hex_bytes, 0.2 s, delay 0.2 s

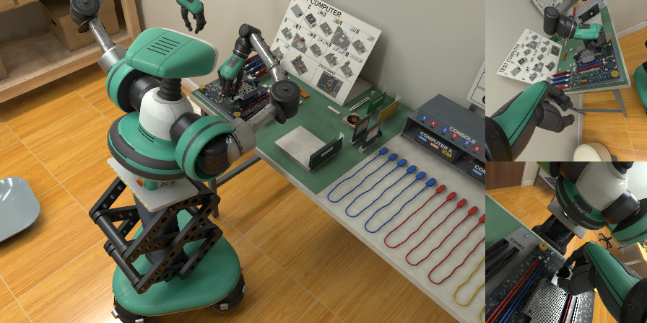R -44 1045 1302, -1 100 0, -70 0 -72, 10, tips 15 30 124, 16 67 126, 6 43 74, -10 40 66, -21 39 60. L -199 939 1565, 1 100 1, -94 0 34, 13, tips 15 -33 125, 24 -61 126, 7 -61 126, -10 -41 66, -21 -39 59. Base. Camera 1964, -1 74 67, 100 1 0

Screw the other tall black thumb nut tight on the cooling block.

8087EA8048067FDB44FFF8078657D680F77E7D98018007EE8018007E78017FF7E8800800800800800800DB5800800800800800800800800800800800800800800800800800800
